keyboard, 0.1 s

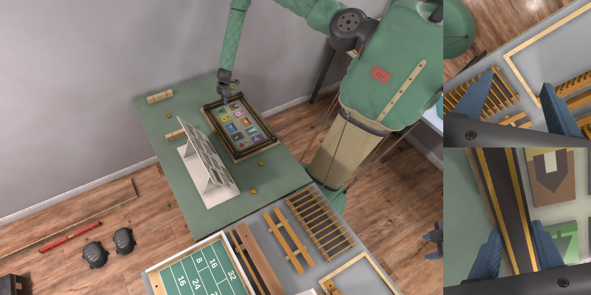R 21 1218 1189, 1 100 0, 46 0 -89, 35. L 721 934 216, 0 100 0, -30 0 -95, 58. Base. Camera 1267, 0 83 56, 100 -1 0

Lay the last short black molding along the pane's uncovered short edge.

R> f2 w1 x7
